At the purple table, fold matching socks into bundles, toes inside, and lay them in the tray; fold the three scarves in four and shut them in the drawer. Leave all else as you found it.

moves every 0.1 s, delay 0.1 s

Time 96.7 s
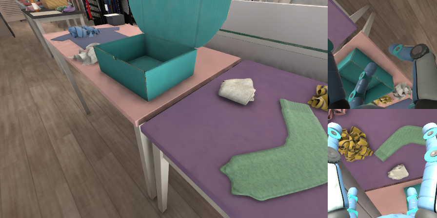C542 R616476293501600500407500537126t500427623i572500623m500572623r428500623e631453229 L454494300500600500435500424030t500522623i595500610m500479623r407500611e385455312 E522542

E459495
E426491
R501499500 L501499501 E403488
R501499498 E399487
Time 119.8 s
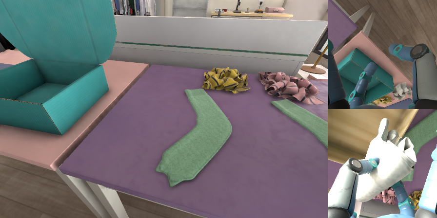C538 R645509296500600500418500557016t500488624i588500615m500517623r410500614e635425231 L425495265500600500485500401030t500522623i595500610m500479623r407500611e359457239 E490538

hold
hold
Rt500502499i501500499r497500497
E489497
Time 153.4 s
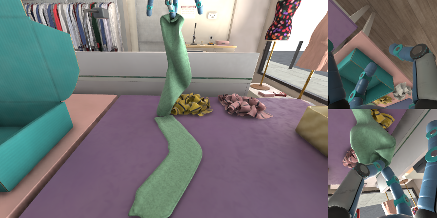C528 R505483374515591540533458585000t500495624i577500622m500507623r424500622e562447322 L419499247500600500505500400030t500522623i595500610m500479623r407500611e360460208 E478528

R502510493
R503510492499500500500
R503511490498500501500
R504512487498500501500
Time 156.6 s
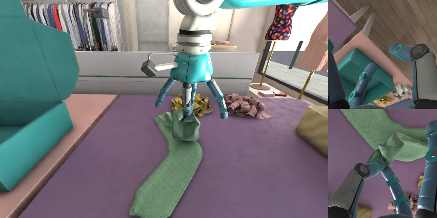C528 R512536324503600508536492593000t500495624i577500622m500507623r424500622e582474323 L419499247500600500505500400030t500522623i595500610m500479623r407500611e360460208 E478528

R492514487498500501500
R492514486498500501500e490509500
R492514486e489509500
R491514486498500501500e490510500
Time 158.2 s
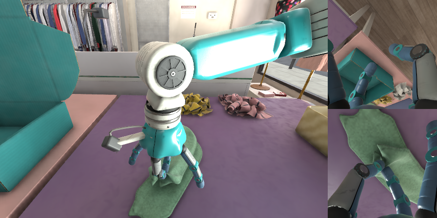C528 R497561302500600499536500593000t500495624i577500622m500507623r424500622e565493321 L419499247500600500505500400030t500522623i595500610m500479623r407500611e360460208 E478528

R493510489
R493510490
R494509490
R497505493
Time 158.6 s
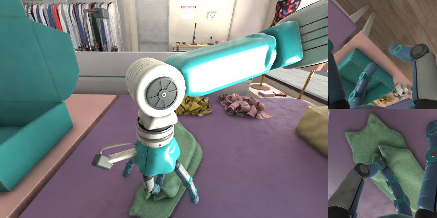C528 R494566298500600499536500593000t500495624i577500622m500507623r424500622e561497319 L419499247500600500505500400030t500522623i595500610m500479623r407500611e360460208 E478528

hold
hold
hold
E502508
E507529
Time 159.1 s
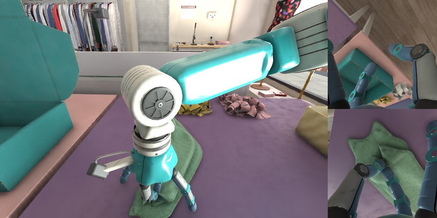C528 R493568296500600500536500593000t500495624i577500622m500507623r424500622e560499319 L419499247500600500505500400030t500522623i595500610m500479623r407500611e360460208 E478528

E512554
E515566
E513556
hold
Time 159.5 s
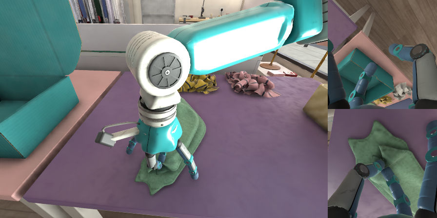C539 R496564298500600499539500592000t500495624i577500622m500507623r424500622e564495318 L420495253500600500501500400030t500522623i595500610m500479623r407500611e360457216 E480538

hold
hold
hold
hold
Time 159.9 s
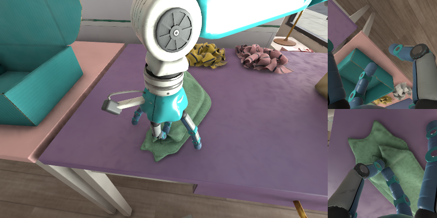C545 R498562300500600499542500591000t500495624i577500622m500507623r424500622e566493318 L421493256500600500499500400030t500522623i595500610m500479623r407500611e359454221 E482545

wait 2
R500499498
R499500497
R499500496
R499500496
R499500496
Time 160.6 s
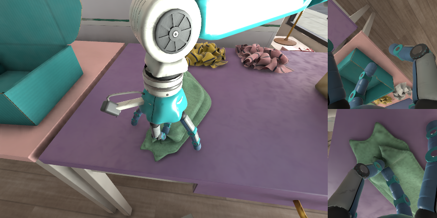C545 R498562299500600499542500591000t500495624i577500622m500507623r424500622e566493318 L421493256500600500499500400030t500522623i595500610m500479623r407500611e359454221 E482545

R499500496
hold
hold
hold
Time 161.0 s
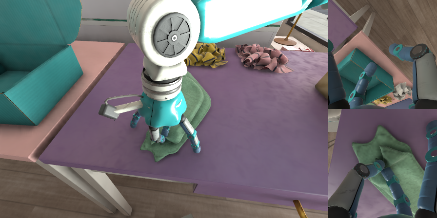C545 R497563298500600499542500591000t500495624i577500622m500507623r424500622e565494318 L421493256500600500499500400030t500522623i595500610m500479623r407500611e359454221 E482545

R500499498501500500500t500524481i501500499m500469474r499500499
R499499496t500510491i508500495m500484488r491500495
R498498495502500499500t500489499i514500491m500506498r488500493
R499498496t500485499i515500491m500516500r484500490
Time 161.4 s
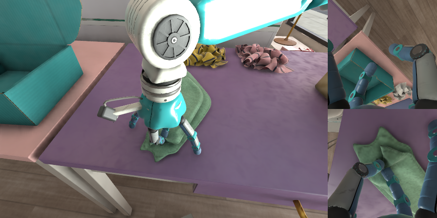C545 R497563297501600501542499591000t500494624i580500620m500507622r420500620e564494317 L421493256500600500499500400030t500522623i595500610m500479623r407500611e359454221 E482545

R499499496502500499500t500482500i511500492m500519501r487500491
R499499496t500488500i508500494m500514502r490500493
R498499496502500500500t500495500m500506501r495500496
R499499496t500500501
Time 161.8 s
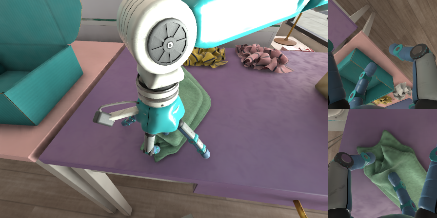C545 R496563295502600503542496591033t500477623i593500611m500523623r405500609e562494317 L421493256500600500499500400030t500522623i595500610m500479623r407500611e359454221 E482545

Rt500501500r499500499
R500499499500500499500t500501500m500499500
Ri501500499
hold
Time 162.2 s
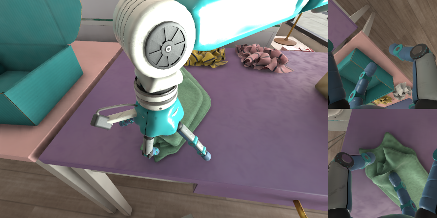C545 R496563294502600504542495591033t500477623i596500609m500523623r404500608e561494317 L421493256500600500499500400030t500522623i595500610m500479623r407500611e359454221 E482545

hold
R500500499
R500502499
R500503499
R500502499
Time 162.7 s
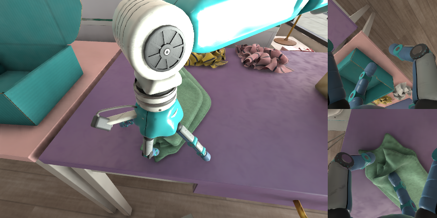C545 R496564294503600504542495591032t500477623i595500610m500522623r404500608e561495317 L421493256500600500499500400030t500522623i595500610m500479623r407500611e359454221 E482545

R500502499
R500502500
R501501500
hold
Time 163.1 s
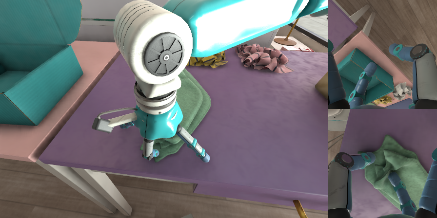C545 R496565295502600504542495591032t500477623i595500610m500522623r404500608e561496317 L421493256500600500499500400030t500522623i595500610m500479623r407500611e359454221 E482545

Rm500501501
R500500499
Rt500503500m500498501
Rt500505500m500496500
Rm500495500
Rt500505500m500495500
Rt500505500m500495500
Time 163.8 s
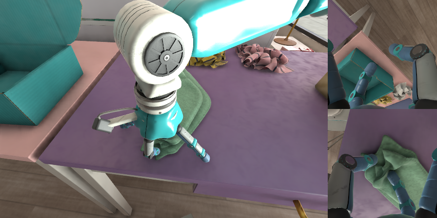C545 R496565295503600504542495591024t500482623i595500610m500519623r404500608e561496316 L421493256500600500499500400030t500522623i595500610m500479623r407500611e359454221 E482545

Rt500505500m500495500
Rt500505500m500495500
Rt500505500m500495500
Rt500505500m500495500
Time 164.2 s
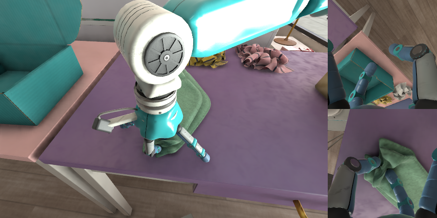C545 R496565295503600504542495591014t500488623i595500610m500515623r404500608e561496317 L421493256500600500499500400030t500522623i595500610m500479623r407500611e359454221 E482545

Rt500505500m500495500
Rt500505500m500495500
Rt500505500m500495500
Rt500506500m500495500
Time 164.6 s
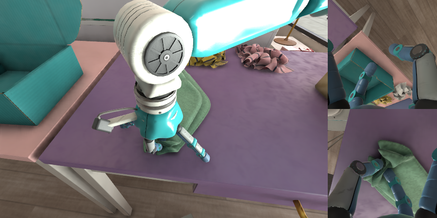C545 R496565295502600504542495591004t500493624i595500610m500510623r404500608e561496317 L421493256500600500499500400030t500522623i595500610m500479623r407500611e359454221 E482545

Rt500507499m500500499
Rt500508498m500500499
Rt500511493i500500499m500485492r502500502
Rt500519486i498500502m500472482r505500504
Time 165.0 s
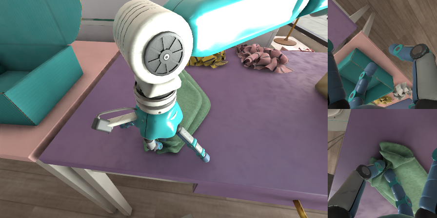C545 R496564294502600504542495591002t500497625i595500610m500512624r404500608e561496317 L421493256500600500499500400030t500522623i595500610m500479623r407500611e359454221 E482545

Rt500525479i495500504m500463471
Ri494500504r505500504
Ri494500504r505500504
Ri494500504m500466472r505500504
Ri494500504r506500504
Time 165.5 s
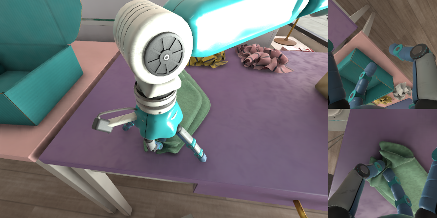C545 R496565295502600504542495591000t500496624i588500615m500509623r409500613e561496317 L421493256500600500499500400030t500522623i595500610m500479623r407500611e359454221 E482545

Ri494500503r506500504
Ri494500503r506500504
Ri495500503r506500503
Ri495500503r505500503
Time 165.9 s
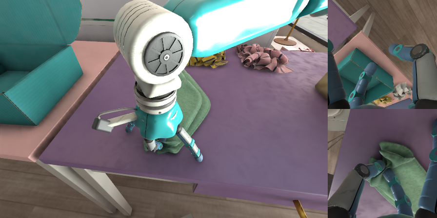C545 R496565295502600504542495591000t500496624i581500619m500509623r416500618e561496317 L421493256500600500499500400030t500522623i595500610m500479623r407500611e359454221 E482545

hold
Rr504500502
Ri499500500r502500501
hold
R501497500i499500500r501500500
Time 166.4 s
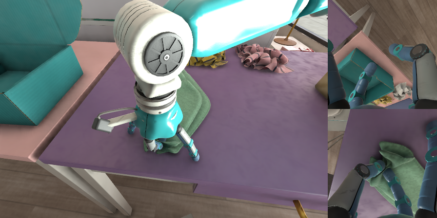C545 R496565295502600504542495591000t500496624i576500622m500509623r422500621e561496317 L421493256500600500499500400030t500522623i595500610m500479623r407500611e359454221 E482545

R502492501
R502489502e502491504
R502488503r501500500
R503487504
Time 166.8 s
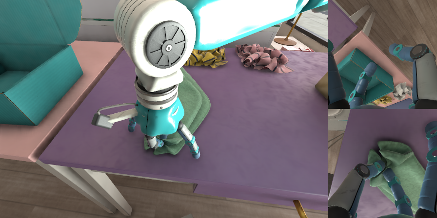C545 R496562295502600504542495591000t500496624i575500622m500509623r424500621e561494317 L421493256500600500499500400030t500522623i595500610m500479623r407500611e359454221 E482545

R503486504499499501500
R504486505
R505485507498499501500
R505484507497498501500
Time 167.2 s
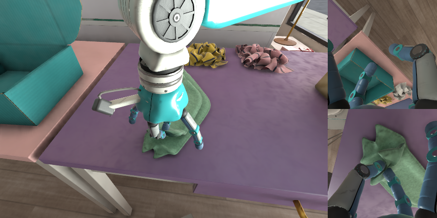C545 R498557297501600503541496591000t500496624i575500622m500509623r424500622e564490319 L421493256500600500499500400030t500522623i595500610m500479623r407500611e359454221 E482545

R505485507498498501500
R506487508497498501500
R507488509497497501500
R507488511497497501500
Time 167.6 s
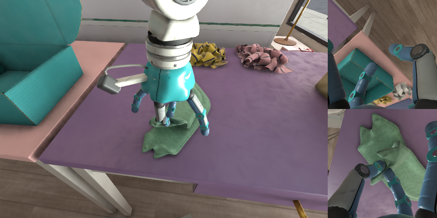C545 R500551301500600499538501592000t500496624i575500622m500509623r424500622e569486320 L421493256500600500499500400030t500522623i595500610m500479623r407500611e359454221 E482545

R507489511496497501500
R508490511496497501500
R508489511497497501500
R508489511497497500500
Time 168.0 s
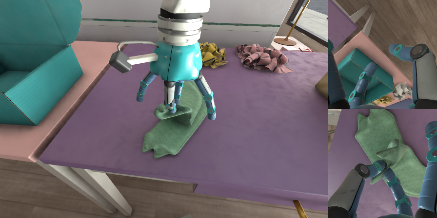C545 R503546306498600494534507594000t500496624i575500622m500509623r424500622e575483321 L421493256500600500499500400030t500522623i595500610m500479623r407500611e359454221 E482545

R508490511496497500500
R508492512495497501500
R508494513495496501500
R508495514495496501500
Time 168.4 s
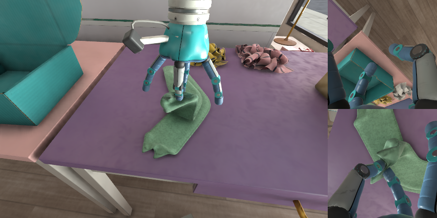C545 R507543311498599487530513595000t500496624i575500622m500509623r424500622e579480321 L421493256500600500499500400030t500522623i595500610m500479623r407500611e359454221 E482545

R508495514495496501500
R508495514495496501500
R508495514495496501500
R506499514495496501500
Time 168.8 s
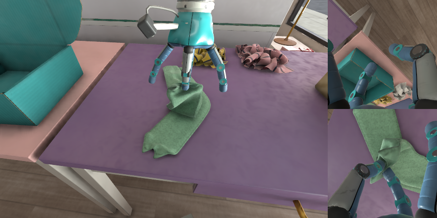C545 R510541317498598479523521595000t500496624i575500622m500509623r424500622e583478321 L421493256500600500499500400030t500522623i595500610m500479623r407500611e359454221 E482545

R505502514495496501500
R504505513495497502500
R504506513496497502500
R504507514496497502500
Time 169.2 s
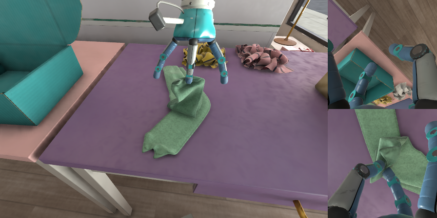C545 R513542323497596472518528594000t500495624i575500622m500509623r424500622e583479320 L421493256500600500499500400030t500522623i595500610m500479623r407500611e359454221 E482545

R504506514496497502500
R504506514496496501500
R504507514496496501500
R503509512496497501500
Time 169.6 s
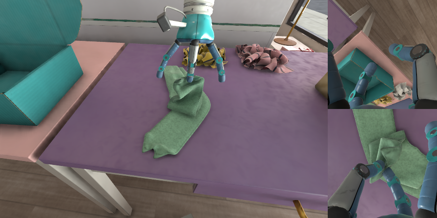C545 R514545330496594465512535593000t500495624i575500622m500508623r424500622e582482320 L421493256500600500499500400030t500522623i595500610m500479623r407500611e359454221 E482545

R502511510496498501500
R502513508497498501500m500467473
R502513508497498500500
R501513508497497500500
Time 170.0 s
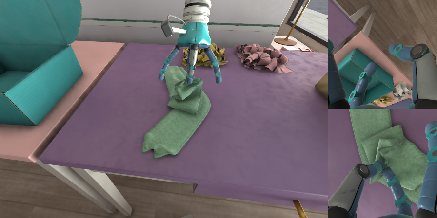C545 R515551335496591459508541591000t500495624i575500622m500508623r424500622e578485320 L421493256500600500499500400030t500522623i595500610m500479623r407500611e359454221 E482545

R501513509497497500500
R501513509497498500500
R501512507497498501500
R501507504
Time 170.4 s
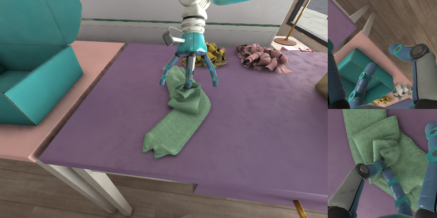C545 R516557339498589454504546589000t500495624i575500622m500508623r424500622e571489319 L421493256500600500499500400030t500522623i595500610m500479623r407500611e359454221 E482545

hold
hold
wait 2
R501501500
R502503500
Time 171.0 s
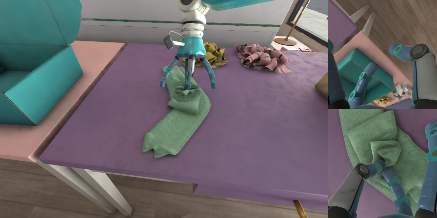C545 R516559340498588453503547588000t500495624i575500622m500508623r424500622e569490319 L421493256500600500499500400030t500522623i595500610m500479623r407500611e359454221 E482545

R502503500
R502503500
R501504500
R501503500
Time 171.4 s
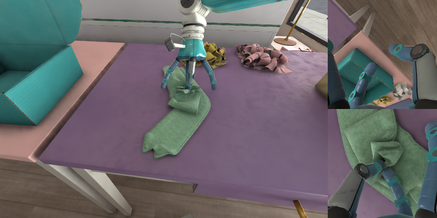C545 R517561340498588453503547588000t500495624i575500622m500508623r424500622e569491319 L421493256500600500499500400030t500522623i595500610m500479623r407500611e359454221 E482545

R502501500
hold
hold
hold
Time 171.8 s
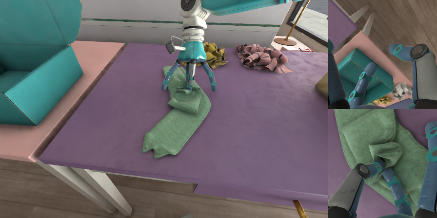C545 R517562340498588453503547588000t500495624i575500622m500508622r424500622e569491319 L421493256500600500499500400030t500522623i595500610m500479623r407500611e359454221 E482545

R500498500t500524481i501500500m500469475r499500500
R500498502t500511490i508500496m500483487r493500496
R500498503t500488499i514500492m500505498r485500491
R500498502t500483499i516500490m500517501
R500497502t500481499i513500491m500520502r488500492
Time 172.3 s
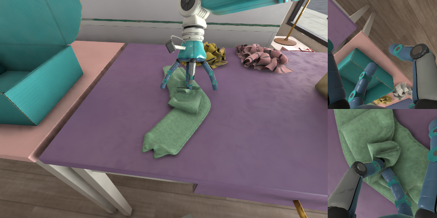C545 R517562341498588453503547588001t500492623i582500619m500507621r419500618e568491319 L421493256500600500499500400030t500522623i595500610m500479623r407500611e359454221 E482545

R500497503t500487500i509500493m500515503r493500495
R500497505503500500500t500495500r495500496e500494502
R501497507505500500500m500502500r496500497
R501497508506500499500t500501500
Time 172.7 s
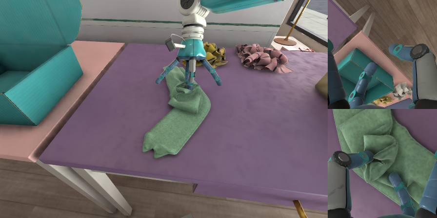C545 R517561343498589455503545589037t500474623i595500610m500524623r407500611e567490319 L421493256500600500499500400030t500522623i595500610m500479623r407500611e359454221 E482545

R501498508506500499500i501500499
R501497507505500500500
R501496506505500500500
R501490504508501499500
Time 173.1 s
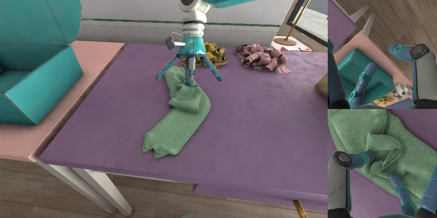C545 R518561347499592462503538592036t500475623i596500609m500525623r404500609e568488320 L421493256500600500499500400030t500522623i595500610m500479623r407500611e359454221 E482545

R502484500509502499500
R503479497510503499500
R503477495510504499500
R503478492509504499500
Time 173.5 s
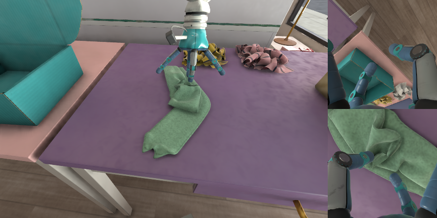C545 R518555348499597475506525597037t500475623i596500608m500525623r404500609e575483321 L421493256500600500499500400030t500522623i595500610m500479623r407500611e359454221 E482545

R504480487509505499500
R507482476507507499500
R510484465505510499500e526487496
R510485459504511498500
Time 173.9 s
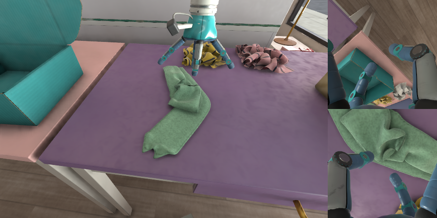C545 R520546342499599488515512598037t500475623i596500608m500525623r404500609e585477320 L421493256500600500499500400030t500522623i595500610m500479623r407500611e359454221 E482545

R510485458504511499500
R510486459504511499500
R510486459503511499500
R509486459503511499500
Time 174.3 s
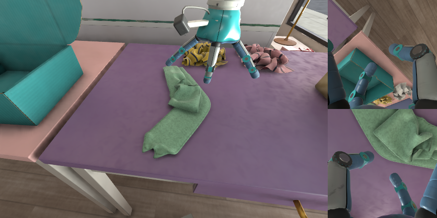C545 R524540325499600495531505595037t500475623i596500608m500525623r404500609e595473318 L421493256500600500499500400030t500522623i595500610m500479623r407500611e359454221 E482545

R509487462503510499500
R506491476502506499500
hold
hold
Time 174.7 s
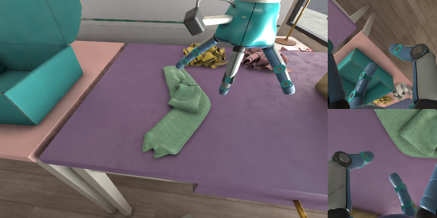C545 R528535310500600500544500590037t500475623i596500608m500525623r404500609e599471317 L421493256500600500499500400030t500522623i595500610m500479623r407500611e359454221 E482545

hold
R490507495500501500500
R481514490500502500500
R477517488500503500500
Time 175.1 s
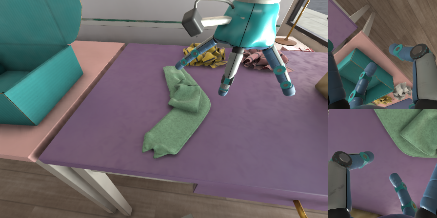C545 R526537309500600500545500590037t500475623i596500608m500525623r404500609e597472317 L421493256500600500499500400030t500522623i595500610m500479623r407500611e359454221 E482545

R477516488500503500500
R478517488500502500500
R478517488501502500500e474515503
R478517488501503500500
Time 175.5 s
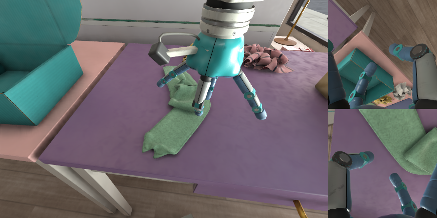C545 R516545304500600499548501588037t500475623i596500608m500525623r404500609e586481320 L421493256500600500499500400030t500522623i595500610m500479623r407500611e359454221 E482545

R478516489500503500500
R478517489500503500500
R479516489500503501500
R484514491
